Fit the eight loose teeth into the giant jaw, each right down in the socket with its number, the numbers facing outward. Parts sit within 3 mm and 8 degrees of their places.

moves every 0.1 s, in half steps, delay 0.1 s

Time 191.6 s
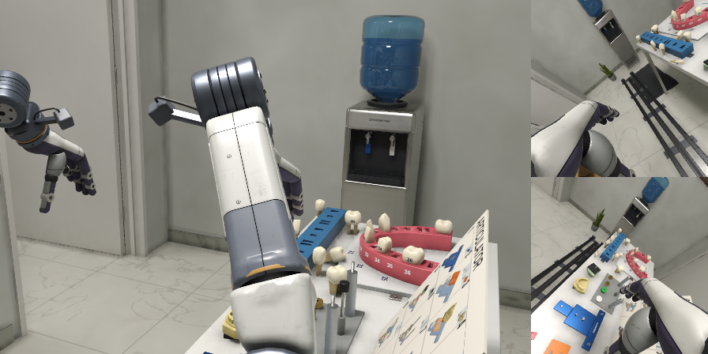C516 R501569420500600500538500593096t515488623i521606624m504606625r487607622l472604602e507576338 L412581489500600500462500408096t515512623i521394624m504394625r487393622l472396602e325564464

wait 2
Ri501500500r500489501l500498501
Ri502500500m501500500r500458494l502476507
Rm502500500r502437467l506446496
Rm502500500r503451448l507440468
Ri501500500l505463455
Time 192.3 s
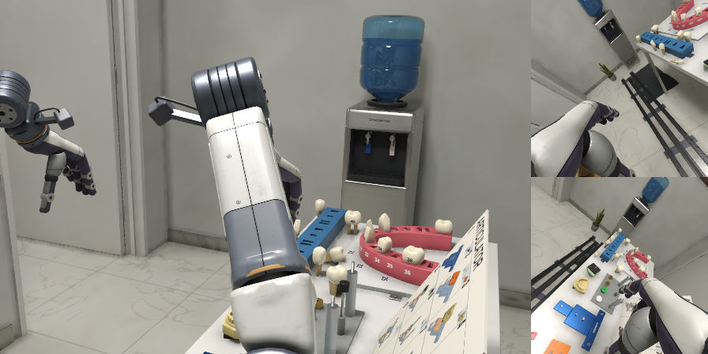C516 R501569420500600500538500593096t515488623i523605624m505606625r489549601l476560605e507576338 L412581489500600500462500407096t515512623i521394624m504394625r487393622l472396602e325564464

Rl501490466
hold
Rr500500498l500502495
R500498500r500501496l501501497 L500498500
R500490500r500501496e500490500 L500490500e500490500
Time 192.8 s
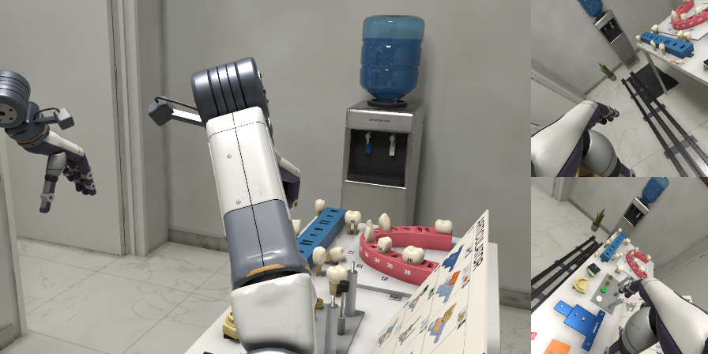C516 R501569420500600500538500593096t515488623i524605624m506606625r490539569l478539561e507576338 L412581489500600500462500407096t515512623i521394624m504394625r487393622l472396602e325564464

R500478500r500500498l500500499e500478500 L500478500e500478500
R500468500r500500499e500468500 L500468500e500468500
R500460500e500462500 L500460500e500460500
R500452500e501454503 L500452500e501454498
R500446500e500450504 L500444500e501450498
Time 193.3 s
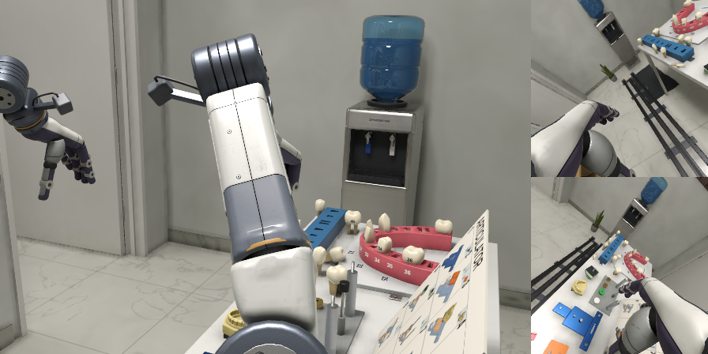C516 R501562420500600500538500593096t515488623i524605624m506606625r490540566l479539560e507570338 L412574490500600500462500407096t515512623i521394624m504394625r487393622l472396602e325558464

R498446499e500450504 L500446500e501450498
R500450500e499452502 L500452500e500452500
R500454500e500454500 L501456498e500456500
R500456500e500456500 L501456498e500456500
R500458500e501456498 L500456500e500456500
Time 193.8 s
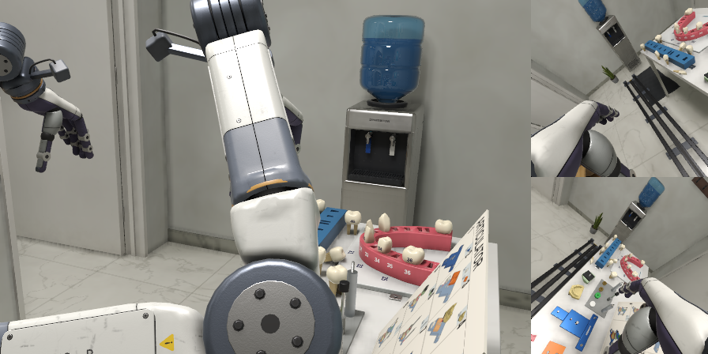C516 R501550420500600500538500593096t515488623i524605624m506606625r490540566l479539560e507558339 L412561489500600500462500407096t515512623i521394624m504394625r487393622l472396602e325546464

R500456500e500456500 L500456500e500456500
R500456500e500456500 L500458500e500456500
R500456500e500456500 L500458500e500458500
R500460500e501458498 L500460500e499458502
R500454500e500454500 L500452500e500454500
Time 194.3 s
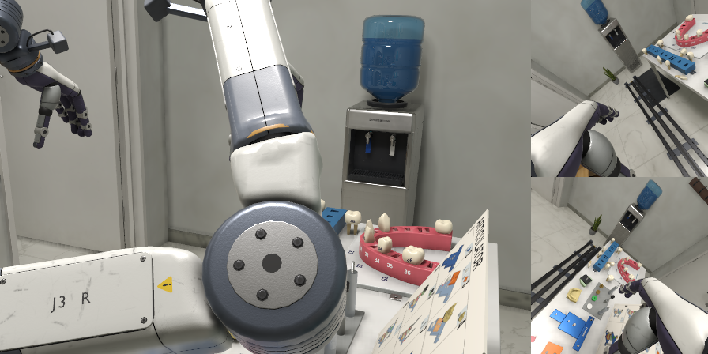C516 R501539420500600500538500593096t515488623i524605624m506606625r490540566l479539560e507547339 L412551489500600500462500407096t515512623i521394624m504394625r487393622l472396602e325535464

R500454500e500454500 L500454500e500454500
R500454500e500454500 L500454500e500454500
R500456500e501456498 L500456500e500454500
R500456500e501454498 L500454500e500454500
R500454500e500454500 L500454500e500454500
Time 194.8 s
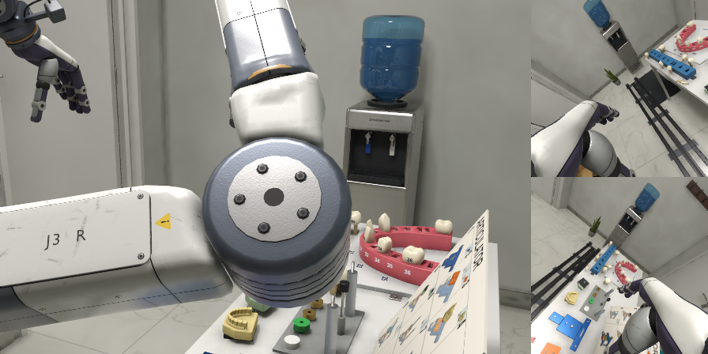C516 R501527420500600500538500593096t515488623i524605624m506606625r490540566l479539560e507536339 L412539489500600500462500407096t515512623i521394624m504394625r487393622l472396602e325524464

R500454500e500454500 L500454500e500454500
R500452500e500454500 L500454500e500454500
R500454500e500454500 L500454500e500454500
R500456500e501454498 L500456500e500454500
R500462500e500456496 L500460500e499456502
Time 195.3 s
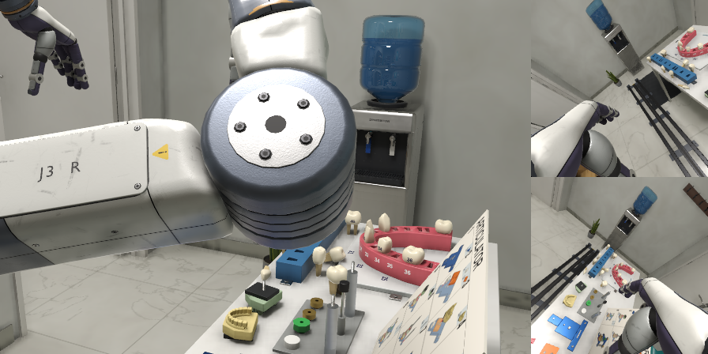C516 R501516420500600500538500593096t515488623i524605624m506606625r490540566l479539560e507524339 L412528489500600500462500407096t515512623i521394624m504394625r487393622l472396602e325512464

R500470500e500464493 L500470500e496464502
R500480500e500476496 L500482500e499476502
hold
hold
hold
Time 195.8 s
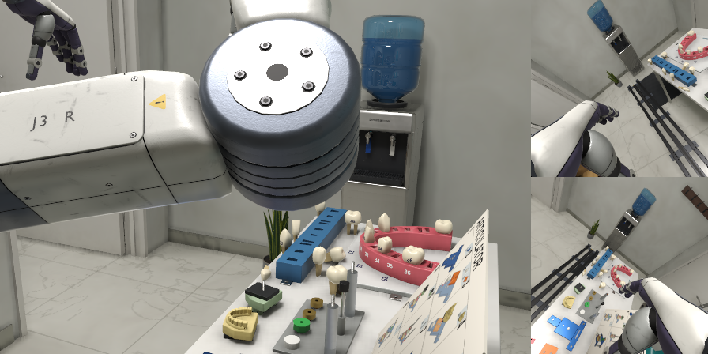C516 R501511420500600500538500593096t515488623i524605624m506606625r490540566l479539560e507517338 L412523489500600500462500408096t515512623i521394624m504394625r487393622l472396602e325505464

hold
hold
hold
B503500498
B507500496
B511500493
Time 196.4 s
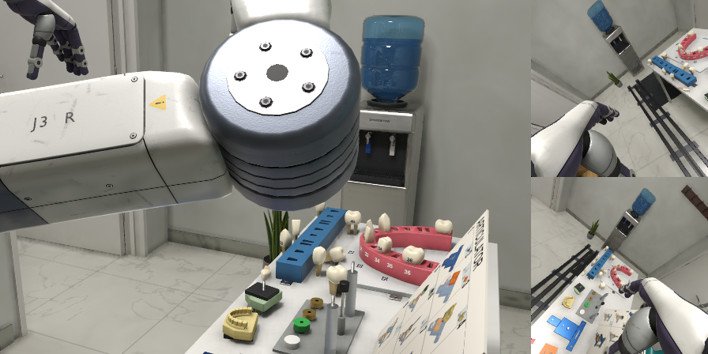C516 R501510420500600500538500592096t515488623i524605624m506606625r490540566l479539560e507517338 L413522490500600500462500408096t515512623i521394624m504394625r487393622l472396602e325505464

B516500490
B521500486
B526501484
B530501481
B535501478
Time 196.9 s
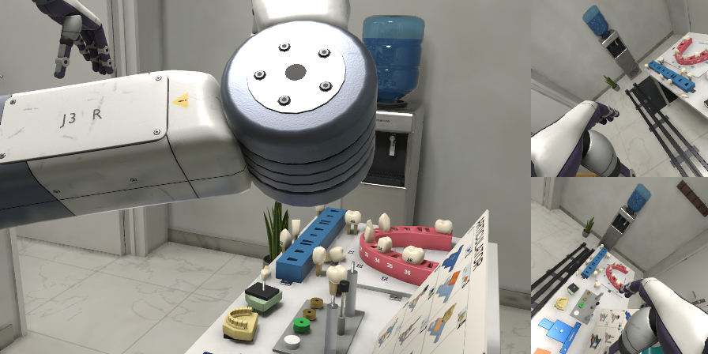C516 R508511423500600500542500591096t515488623i524605624m506606625r490540566l479539560e510517341 L423522497500600500458500409096t515512623i521394624m504394625r487393622l472396602e333505474

B539502476
B543504474
B547505471
R499500502 B551506469
B555507467
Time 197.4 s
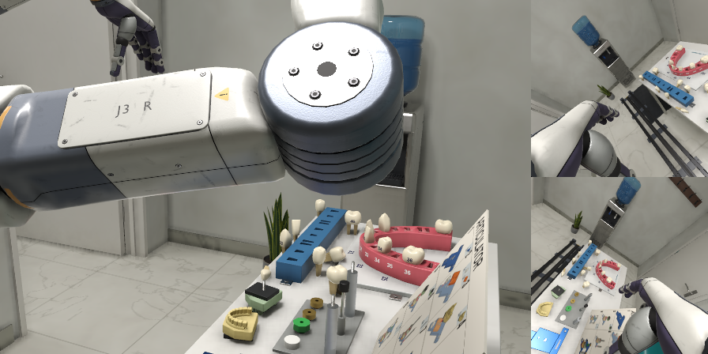C516 R522510430500600500551500586096t515488623i524605624m506606625r490540566l479539560e516517347 L445522512500600500449500414096t515512623i521394624m504394625r487393622l472396602e353505497

B558509465
B561512463
B564514461
B567516460
B568518459
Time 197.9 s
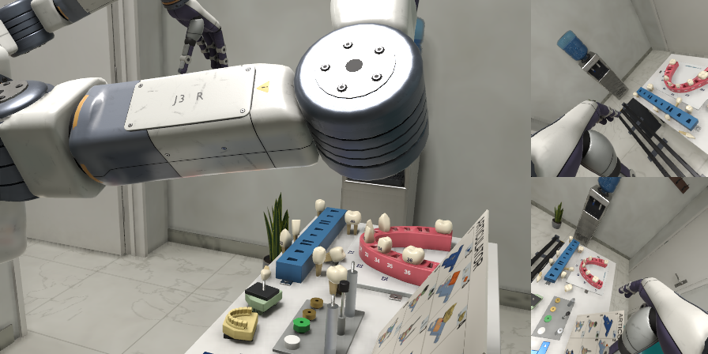C516 R541511440500600500562500578096t515488623i524605624m506606625r490540566l479539560e523517359 L475522532500600500438500422096t515512623i521394624m504394625r487393622l472396602e381505528

B569521458
B570524457
B570527457
B571529456
B570531456
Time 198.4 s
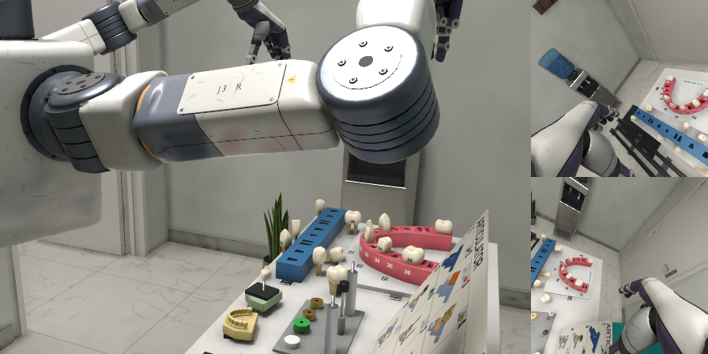C516 R559511452500600500574500568096t515488623i524605624m506606625r490540566l479539560e529517374 L508522553500600500426500432096t515512623i521394624m504394625r487393622l472396602e415505563

B569534456
B567536456
B565537456
B564539456
B560541458
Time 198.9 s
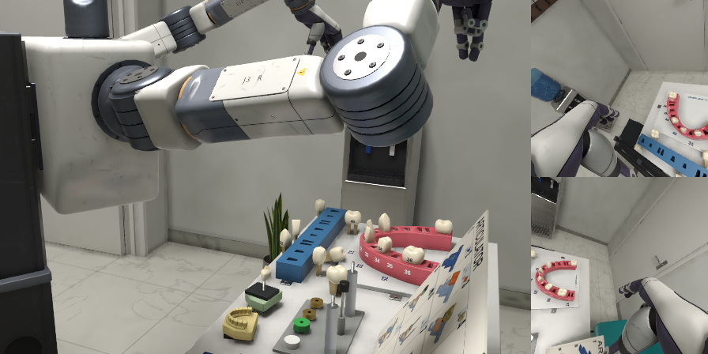C516 R574511465500600500584500555096t515488623i524605624m506606625r490540566l479539560e532517391 L540522572500600500416500445096t515512623i521394624m504394625r487393622l472396602e450505597

B557541459
B555541460
B551541461
B547541463
B544540464
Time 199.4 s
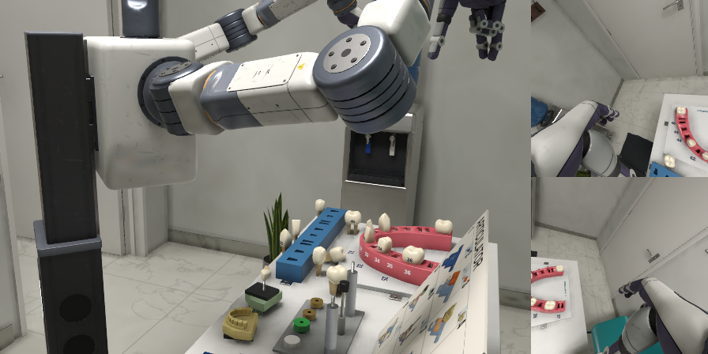C516 R584511476500600500591500542096t515488623i524605624m506606625r490540566l479539560e532517410 L566523587500600500409500458096t515512623i521394624m504394625r487393622l472396602e482505625

B540539466
B536537468
B533535470
B529532473
B526530475
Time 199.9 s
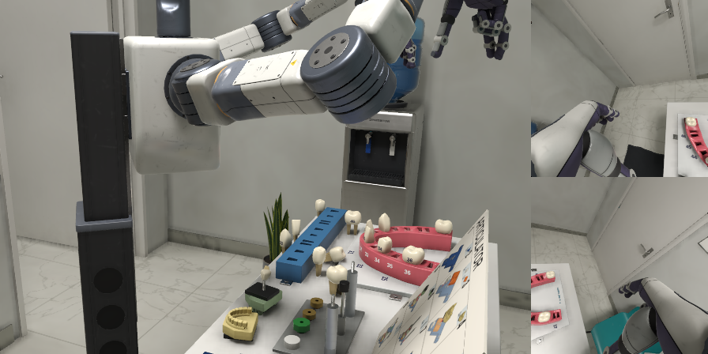C516 R589511484500600500595500531096t515488623i524605624m506606625r490540566l479539560e530517425 L584523596500600500405500469096t515512623i521394624m504394625r487393622l472396602e507505645

B522527478
B519525480
B516521483
B514518485
B510514488
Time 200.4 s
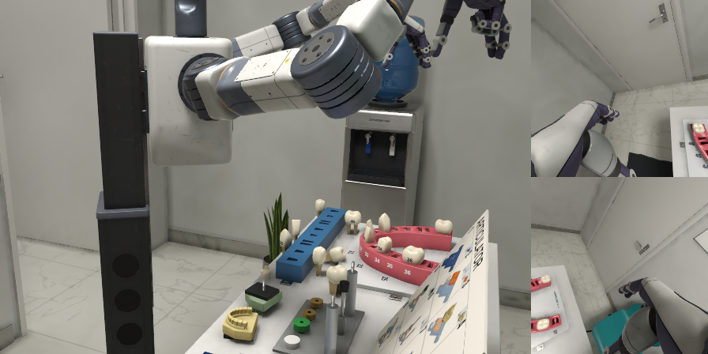C516 R590511489500600500597500523096t515488623i524605624m506606625r490540566l479539560e527517435 L594523601500600500403500477096t515512623i521394624m504394625r487393622l472396602e522505656

B507510492
B505506495
hold
hold
hold
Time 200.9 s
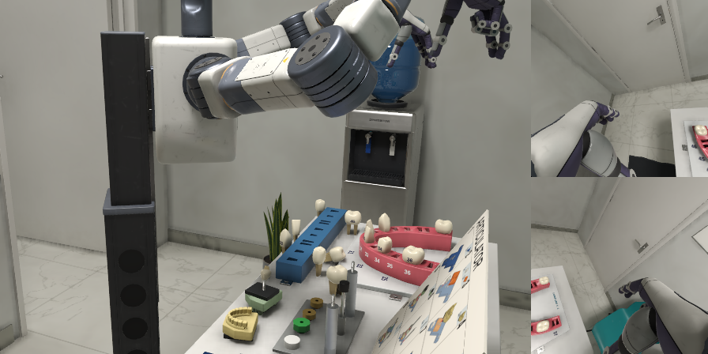C516 R591511490500600500598500521096t515488623i524605624m506606625r490540566l479539560e526517438 L598523602500600500402500479096t515512623i521394624m504394625r487393622l472396602e527505660

hold
hold
hold
R494524525500492500500t500509501i500488501m500491500 L487500529
R487548548500484500500t500512501i500485501m500488500 L472500558
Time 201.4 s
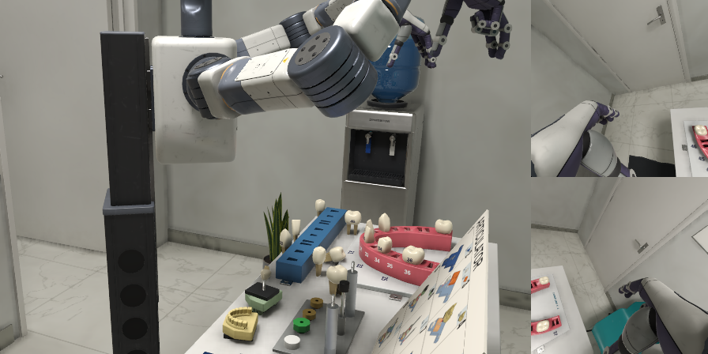C516 R591511490500600500598500521096t515488623i524605625m506606625r490540566l479539560e526517438 L597523602500600500402500479096t515512623i521394624m504394625r487393622l472396602e527505659

R480570572500476500500t500514501i500487500m500488500 L456500588
R478578583500474500500t500512500i500489500m500488500 L450500601
R476584586500472500500t500512500i500490500m500488500 L447500606
R477586584500472500500t500505500i500495500m500489500 L448500604
R477586584502472501500t500504500i500497500m500495500 L449500603
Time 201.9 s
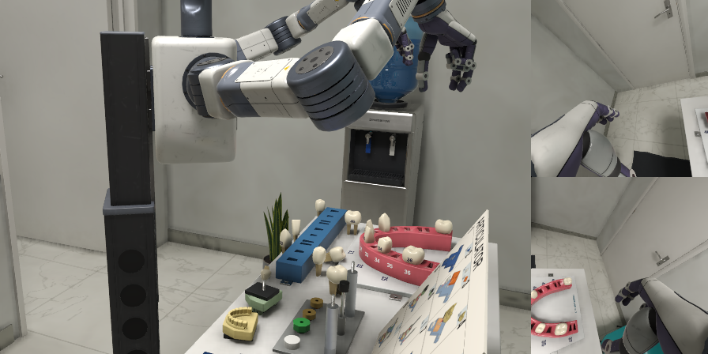C516 R586529508500600499591500541060t515509624i524582625m506585625r490540566l479539560e526522437 L586523625500600500402500479096t515512623i521394624m504394625r487393622l472396602e515508676

R477586584502472501500t500503500i500498500m500499500 L451500604
R477584584500472500500t501515499i500492500m500495499r500500498l500500498 L450500605
R478584585500472500500t500504500i500498500m500497500r500500499l501500500e526514516 L448500604
R478584585500472500500t500498500i500502500m501500500r500500501 L448500604
R478586583502472501500m500502500r500500501l500500501 L449500603
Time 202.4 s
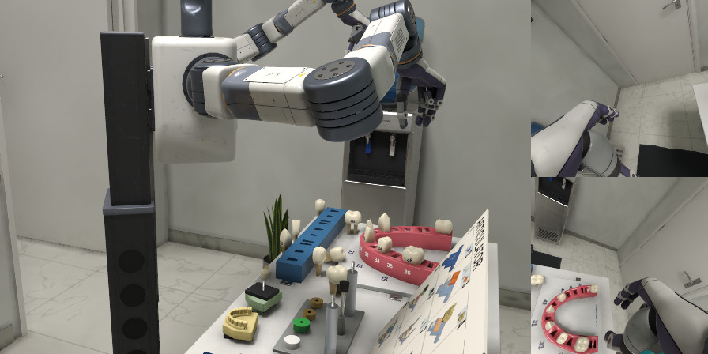C516 R580550529500600499579501562045t515518624i524578625m506579625r490540565l479539559e531527440 L574523650500600500402500479096t515512623i521394624m504394625r487393622l472396602e497514692

R478586583502472501500t500497500i500502500 L450500601
R478586583501472498500 L453500596
R477586584501472498500 L462500582
R477586584500472500500 L470500564
R479586581500472500500 L484500535
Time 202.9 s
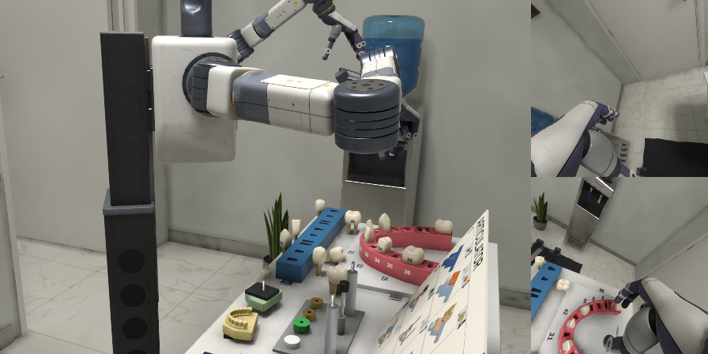C516 R574571550500600500561500579052t515513624i524581625m506580625r490540566l479539560e541533449 L562523673500600500402500479096t515512623i521394624m504394625r487393622l472396602e478519700

R479586581502472501500e543534557 L494500513
R479588581502472501500e540542562
R481588582500474500500e539542566
R478588583501474498500e534548570
R478588583501474498500e529552572
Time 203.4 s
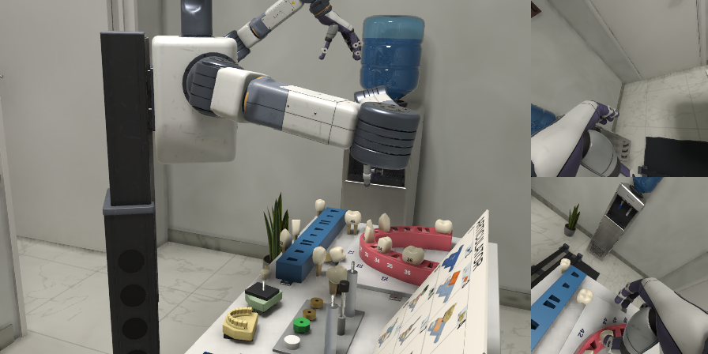C516 R569593570500600499541501591052t515513624i524581625m506581625r490540566l479539560e552543464 L561523676500600500402500479096t515512623i521394624m504394625r487393622l472396602e475520701

R477586580503474499500e523552570
R480584572500474500500e518548570
R483572558500480500500e512538557
R488558542500486500500
R494534522
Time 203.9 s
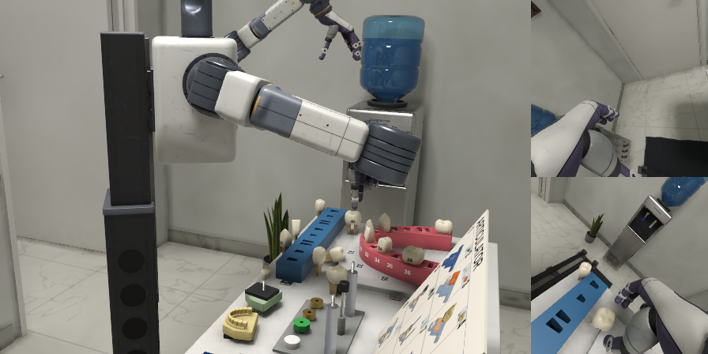C516 R564613587500600499522501598052t515513624i524581625m506581625r490540566l479539560e558555481 L561523676500600500402500479096t515512623i521394624m504394625r487393622l472396602e475520701

hold
hold
hold
hold
R503516499501496498500
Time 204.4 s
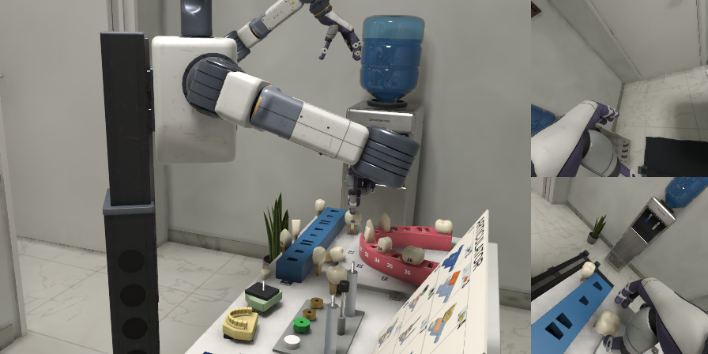C516 R564616589500600500521500598052t515513624i524581625m506581625r490540566l479539560e558557484 L561523676500600500402500479096t515512623i521394624m504394625r487393622l472396602e475520701

R504532498501494498500t500506500i500495500m500495500
R502540497
R500534500i500495500m500496500
R500522500t500504500i500495500m500496500
Rt500504500i500495500m500496500
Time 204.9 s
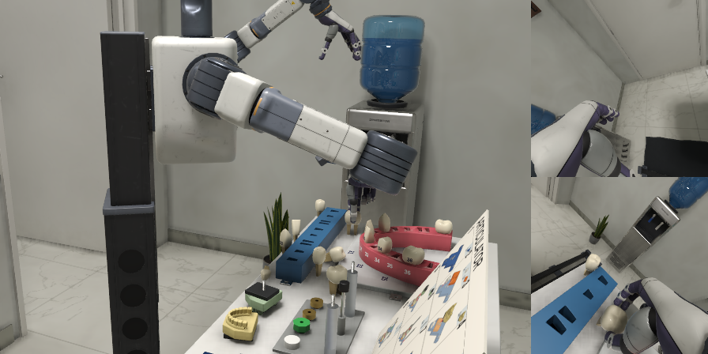C516 R564623589500600500518500598041t515519624i524575626m506575625r490540566l479539560e557560484 L561523676500600500402500479096t515512623i521394624m504394625r487393622l472396602e475520701

R500502500t500499500i500494500m500496500
Rt500501500i500499500m501500500
Rt500507499i500498499m500499500r500500499l500500499
Rt501512498i499498499m500497499r500500497l501500497
Rt501510498i499496499
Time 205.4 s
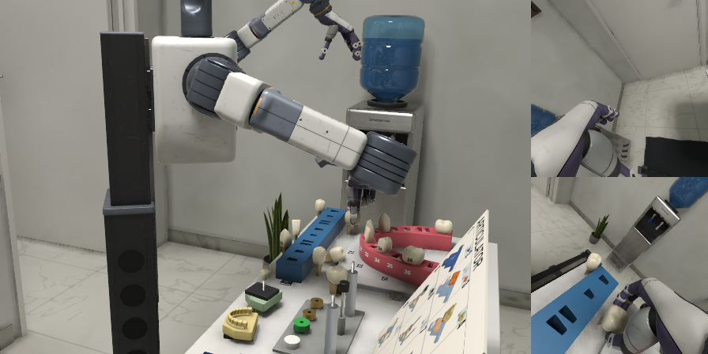C516 R564623589501600500518500598038t515519624i524573625m506573625r490540566l478539559e557561484 L561523676500600500402500479096t515512623i521394624m504394625r487393622l472396602e475520701

R504490498500506500500i499495499m500496499r500500497l501501497
R509472494502518501500t501508499i500494499r500500497
R518458490502536501500r500500497l500500498
R523458486500554500500r500500497l500500498
R529462483498570499500
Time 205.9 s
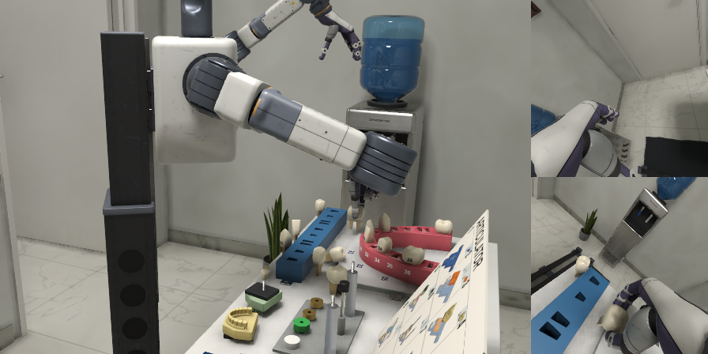C516 R566618588500600501534499594037t515520624i524572625m506573625r490540561l479540555e556560482 L561523676500600500402500479096t515512623i521394624m504394625r487393622l472396602e475520701

R533468480500576500500t501509499r500501497l500501498
R536472480500578500500
R534478479500578500500
R534480479500578500500i499495499m500496499r499501499l500501498
R534482479500578500500
